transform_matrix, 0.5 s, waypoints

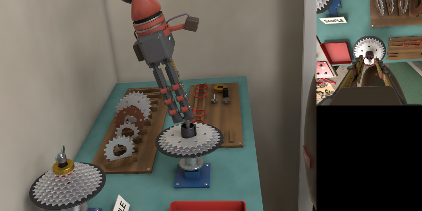R 478 43 176, -25 1 -97, -10 -99 1, 40. Base. Camera 445 867 577, 9 -90 -43, -99 -4 -12
matrix: 0.964 -0.102 -0.246 0.478 -0.101 -0.995 0.014 0.043 -0.246 0.011 -0.969 0.176; gripper: 0.040
base: 0.000 0.000 0.000

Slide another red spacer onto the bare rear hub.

matrix: 0.966 -0.095 -0.241 0.477 -0.094 -0.995 0.016 0.042 -0.242 0.008 -0.970 0.155; gripper: 0.034
